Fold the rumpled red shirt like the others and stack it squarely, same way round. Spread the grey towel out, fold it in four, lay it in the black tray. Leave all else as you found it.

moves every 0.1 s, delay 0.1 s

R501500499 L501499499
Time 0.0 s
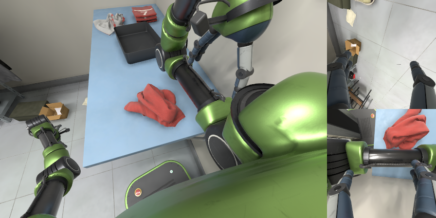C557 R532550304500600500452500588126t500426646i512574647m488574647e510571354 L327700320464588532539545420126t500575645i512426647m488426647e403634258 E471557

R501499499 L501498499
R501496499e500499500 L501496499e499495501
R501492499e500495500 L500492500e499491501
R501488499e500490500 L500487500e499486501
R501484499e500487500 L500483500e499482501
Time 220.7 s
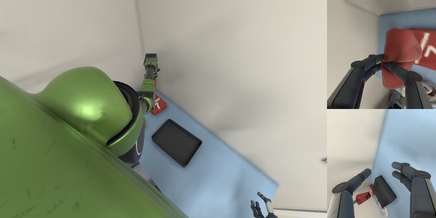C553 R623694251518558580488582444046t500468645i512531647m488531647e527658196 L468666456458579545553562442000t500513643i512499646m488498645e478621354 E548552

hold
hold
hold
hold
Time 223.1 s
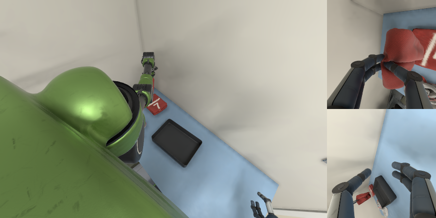C553 R623694251518558580488582444046t500468645i512531647m488531647e527658196 L462666462458579545553562442000t500513643i512499646m488498645e475612360 E548552

L495517503502501501500
L501522496
L505523492503500502500
L509522488503500502500
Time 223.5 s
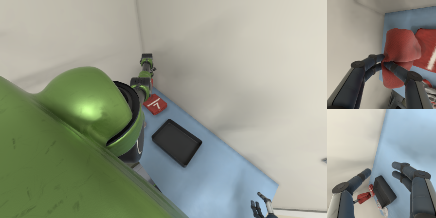C553 R623694251518558580488582444046t500468645i512531647m488531647e527658196 L460672464458578547552563442000t500513643i512499646m488498645e475608362 E548552

L511520485503500503500
L513518483503500503500
L515515482503500503500
L516514481504500503500
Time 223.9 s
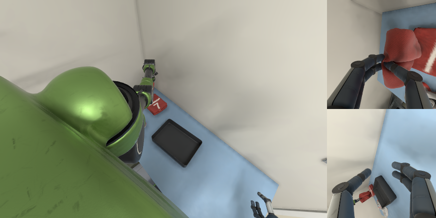C553 R623694251518558580488582444046t500468645i512531647m488531647e527658196 L463679461456575549550566444000t500513643i512499646m488498645e477618356 E548552

L516513480
L516513480503500503500
L515513481503500503500
L515515481504500503500
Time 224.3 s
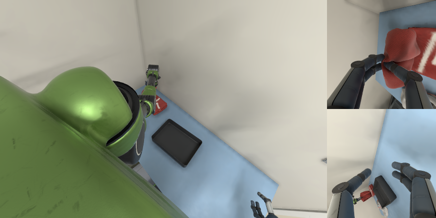C553 R623694251518558580488582444046t500468645i512531647m488531647e527658196 L468684455453572551548569447000t500513643i512499646m488498645e480628348 E548552

L515515481504500503500
L515516481504500503500
L515515482504500504500
L515516482504500504500
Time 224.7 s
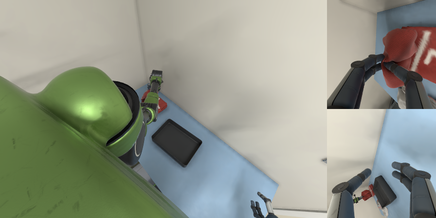C553 R623694251518558580488582444046t500468645i512531647m488531647e527658196 L473689450451568554546573449000t500513643i512499646m488498646e482635341 E548552

L515515482504500504500
L514514483504500503500m500520488
L512511485503500502500
L509509488503500502500
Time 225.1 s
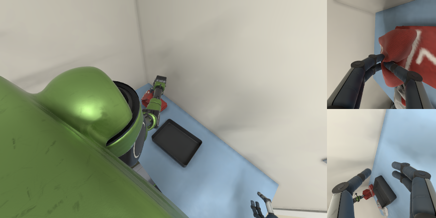C553 R623694251518558580488582444046t500468645i512531647m488531647e527658196 L478694445448564557543577453000t500513643i512499646m488498646e485640335 E548552

L506506491
L504504494
hold
hold
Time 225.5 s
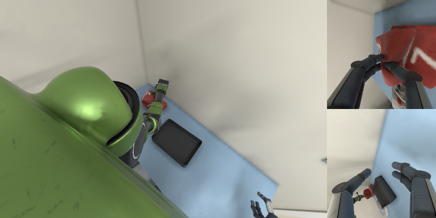C553 R623694251518558580488582444046t500468645i512531647m488531647e527658196 L480697442447562558542579454000t500513643i512499646m488498646e485642333 E548552

hold
hold
L501500497
L503501495501500501500
L506503492
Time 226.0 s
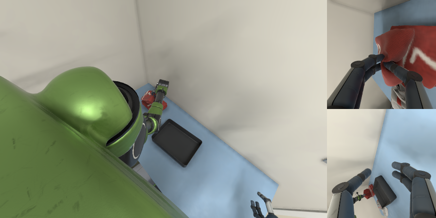C553 R623694251518558580488582444046t500468645i512531647m488531647e527658196 L480697442447562558542579454000t500513643i512499646m488498646e485642333 E548552

L508505490502500502500
L510507487502500502500
L512509485503500503500
L513511484
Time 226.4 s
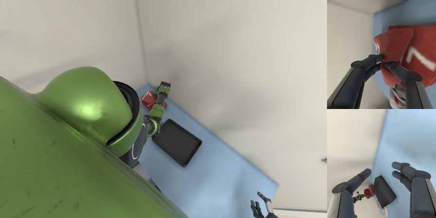C553 R623694251518558580488582444046t500468645i512531647m488531647e527658196 L483699439446559560540580456000t500513643i512499646m488498646e487644329 E548552

L513512484503500503500
L513513485503500503500
L512515484503500503500
L512515485503500503500
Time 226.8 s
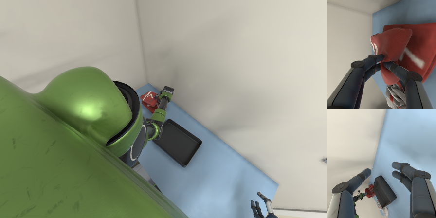C553 R623694251518558580488582444046t500468645i512531647m488531647e527658196 L487704434444556561537583458000t500513642i512499646m488498646e488647325 E548552

L511516485503500502500
L511516486503500502500
L511517487504500502500
L510518487503500503500
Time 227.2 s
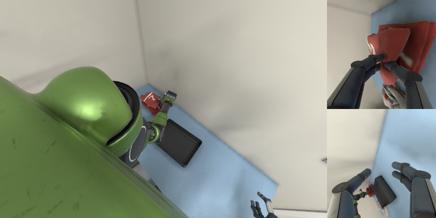C553 R623694251518558580488582444046t500468645i512531647m488531647e527658196 L491709430443552563535585461000t500513642i512499646m488498646e489649321 E548552

L510519488503500503500
L508516490503500503500
L507515491
L505511493502501501500
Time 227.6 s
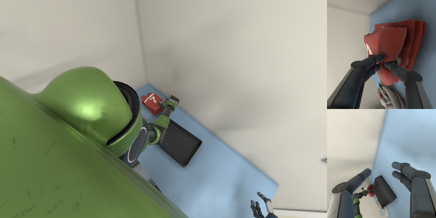C552 R623694251518558580488582444046t500468645i512531647m488531647e527658196 L494715427441548565532588464000t500513642i512499646m488498646e491649320 E548552

L503508495
L501505496
hold
hold
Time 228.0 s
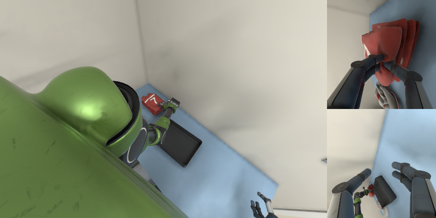C552 R623694251518558580488582444046t500468645i512531647m488531647e527658196 L495717426441547565532588465000t500513642i512499646m488498646e491649319 E548552

hold
L500499499
hold
hold
L500499500
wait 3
L501500498501499501500
L502501497
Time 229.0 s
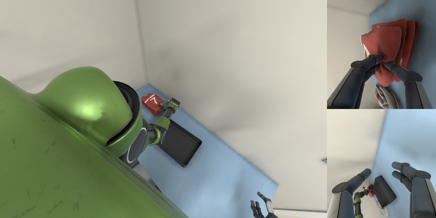C552 R623694251518558580488582444046t500468645i512531647m488531647e527658196 L495718426441547565532588465000t500513642i512499646m488498646e491649319 E548552

L505502495502499502500
L506503494502500502500
L506503494502500502500
L505502495502500502500
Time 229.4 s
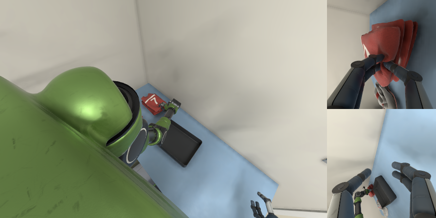C552 R623694251518558580488582444046t500468645i512531647m488531647e527658196 L496719425440545566530589467000t500513642i512498646m488498646e492649319 E548552

hold
hold
hold
hold
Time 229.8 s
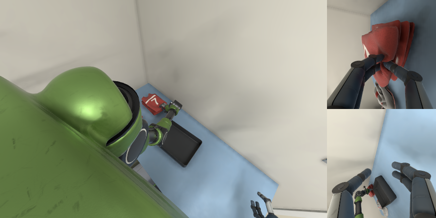C552 R623694251518558580488582444046t500468645i512531647m488531647e527658196 L497719424439543566529590468000t500513642i512498646m488498646e493649319 E548552

hold
Lt500482491i500516490m500514491
L500498499t500495498i500499497m500498498
Lt500509503i500482500m500482501
Lt500513503i500479500m500479501
Lt500515503i500479501m500481501
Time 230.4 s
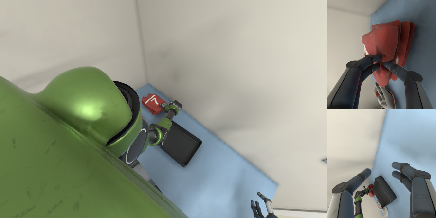C552 R623694251518558580488582444046t500468645i512531647m488531647e527658196 L497719424439543566529590468017t500519644i512485646m488484646e493649319 E548552

Lt500507501i500490500m500491500
Lt500502500i500497500
hold
Lt500497499i500502500m500503500
L499498499t500500501i500500501m500500501
Lt500497500i500502500m500502500
Lt500501500i500500501m500499500
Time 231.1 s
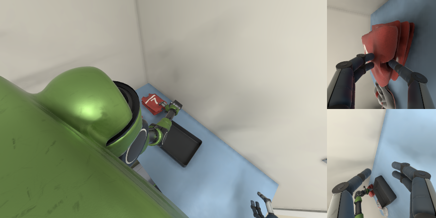C552 R623694251518558580488582444046t500468645i512531647m488531647e527658196 L497719424439543566529590468030t500524645i512476647m488477647e493649319 E548552

L500497499i500500499
Lt500501500i500499500
L500497499
hold
L499497499
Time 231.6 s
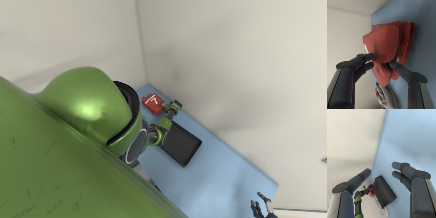C552 R623694251518558580488582444046t500468645i512531647m488531647e527658196 L497718424439543566529590468032t500525645i512476647m488476647e493649318 E548552

hold
hold
hold
L502499496
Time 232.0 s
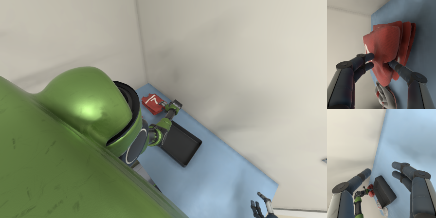C552 R623694251518558580488582444046t500468645i512531647m488531647e527658196 L497718424439543566529590468032t500525645i512476647m488476647e493650318 E548552

L504499494
L508498491
L510497488
L513496484500500499500
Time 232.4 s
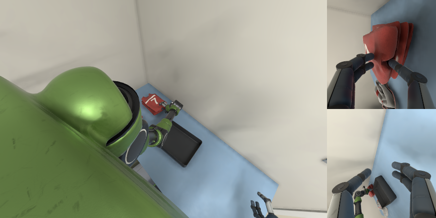C552 R623694251518558580488582444046t500468645i512531647m488531647e527658196 L499717422439543566529590468032t500525645i512476647m488476647e493650317 E548552

L515494482
L515492481499500498500
L514490481497500497500
L513488482495500495500
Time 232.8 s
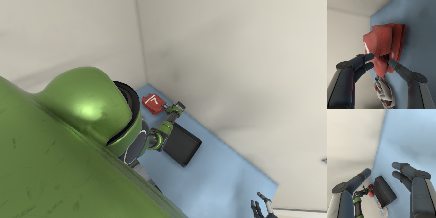C552 R623694251518558580488582444046t500468645i512531647m488531647e527658196 L504715417440545566531589467032t500525645i512476647m488476647e493652312 E548552

L512485484494500494500
L510482485493500493500
L509478487492500493500
L507478488493500494500
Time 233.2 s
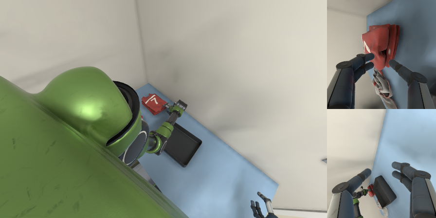C552 R623694251518558580488582444046t500468645i512531647m488531647e527658196 L508710412444554562537584460032t500525645i512476647m488476647e492654309 E548552

L505480491494500495500
L503484493495500496500
L501488496
L500492497498500498500
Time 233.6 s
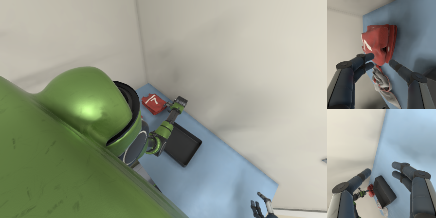C552 R623694251518558580488582444046t500468645i512531647m488531647e527658196 L510705409447561559541579455032t500525645i512476647m488476647e491654308 E548552

hold
hold
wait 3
R499499499e499504500 Le501504501
Re499508500 Le501508501
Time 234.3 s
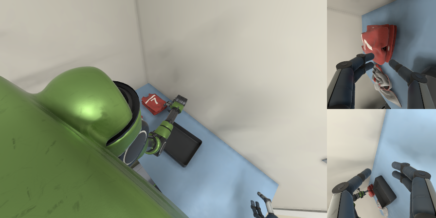C552 R623694251518558580488582444046t500468645i512531647m488531647e527658196 L510704409447562559542579455032t500525645i512476647m488476647e491654308 E548552

Re498512500 L500498499e501512501
R500499499e498515500 Le501515502
R500498499e498518500 Le501518502
Re497522500 Le501521502
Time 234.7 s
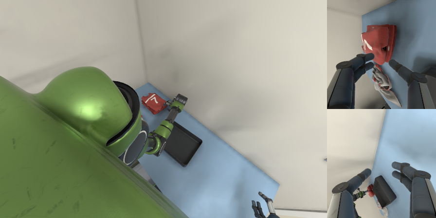C552 R623690251518558580488582444046t500468645i512531647m488531647e526658196 L510700409447562558542579454032t500525645i512476647m488476647e491655308 E548552

Re497524500 Le502524503
Re498526500 Le502525504
Re498527500 Le502525504
Re499527500 Le503525505
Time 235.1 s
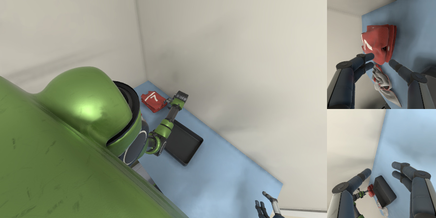C552 R623682251518558580488582444046t500468645i512531647m488531647e525659196 L510692409448562559542579454032t500525645i512476647m488476647e491655309 E548552

Re500527500 Le503525505
Re501528500 Le503525506
Re501528500 Le503525506
Re502528500 Le504525507
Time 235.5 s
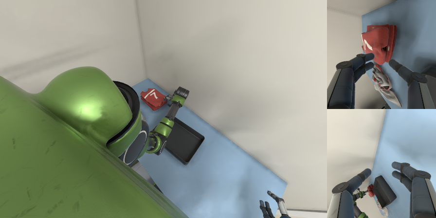C552 R623673251518558580488582443046t500468645i512531647m488531647e525659196 L510683409447562559542579455032t500525645i512476647m488476647e492654310 E548552

R499500499e502527500 L499499500e504523507
Re503524500 Le504520507
Re503520500 Le503516506
R500500499e503515500 L499500499e503512504
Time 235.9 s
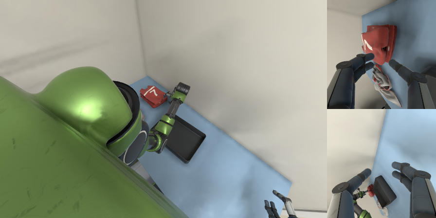C552 R623665251518558580488582443046t500468645i512531647m488531647e525658196 L510675409447562559542579455032t500525645i512476647m488476647e493653312 E548552

Re502511500 Le502509503
L500500499
hold
hold
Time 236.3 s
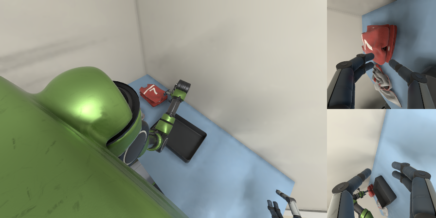C552 R623662251518558580488582444046t500468645i512531647m488531647e526658196 L510672409447562559542579455032t500525645i512476647m488476647e493652313 E548552

hold
Lt500498501i500501501m500501501
Lt500483502i500504503m500505503
Lt500462499i500509506m500509507
Lt500446488i500513507m500513507
